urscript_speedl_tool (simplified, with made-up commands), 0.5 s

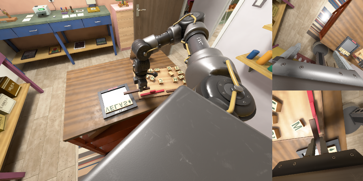R 26 543 434, 0 100 1, 26 0 -97, 16. L -549 176 166, 0 100 1, 73 0 69, 110. Base. Head -43 53. Camera 1490, -1 79 61, 100 1 0

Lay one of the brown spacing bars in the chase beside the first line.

right: speedl(in_tool([-0.216, 0.015, 0.045, -0.01, 0.00, -0.20]), a=5)
right: rq_move(235)
left: speedl(in_tool([0.000, 0.000, 0.000, 0.00, 0.00, 0.00]), a=5)
left: rq_move(0)
set_base([0.000, 0.000, 0.000])
set_head([0.00, 0.00])
